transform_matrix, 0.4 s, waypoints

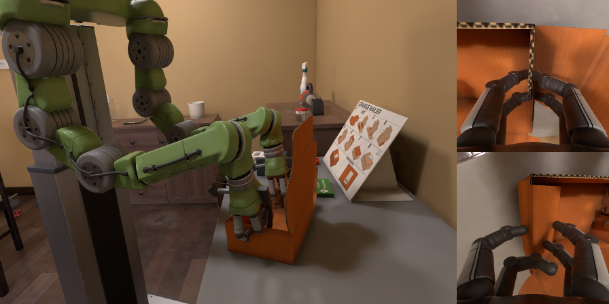R 510 -97 869, 13 29 -95, 5 95 30, 39, tips 18 -14 133, 18 41 148, -18 25 145, -18 22 97. L 531 143 835, 22 -2 -98, 10 100 0, 0, tips 19 2 143, 18 -12 148, -18 -5 138, -18 8 139. Base. Camera 685 -691 1255, -36 89 -29, 93 35 -7
right matrix: -0.991 0.054 0.126 0.510 0.088 0.953 0.289 -0.097 -0.104 0.297 -0.949 0.869; gripper: 0.039; thumb: 0.018 -0.014 0.133; index: 0.018 0.041 0.148; middle: -0.018 0.025 0.145; ring: -0.018 0.022 0.097
left matrix: -0.970 0.096 0.221 0.531 0.095 0.995 -0.017 0.143 -0.222 0.004 -0.975 0.835; gripper: 0.000; thumb: 0.019 0.002 0.143; index: 0.018 -0.012 0.148; middle: -0.018 -0.005 0.138; ring: -0.018 0.008 0.139
base: 0.000 0.000 0.000

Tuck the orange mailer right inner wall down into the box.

right matrix: -0.982 0.057 0.180 0.510 0.090 0.979 0.182 -0.095 -0.166 0.195 -0.967 0.864; gripper: 0.022; thumb: 0.018 -0.010 0.130; index: 0.018 0.040 0.148; middle: -0.018 0.019 0.144
left matrix: -0.973 0.096 0.210 0.529 0.095 0.995 -0.015 0.144 -0.210 0.005 -0.978 0.828; thumb: 0.019 -0.004 0.139; index: 0.018 0.002 0.142; middle: -0.018 0.008 0.132; ring: -0.018 -0.006 0.133
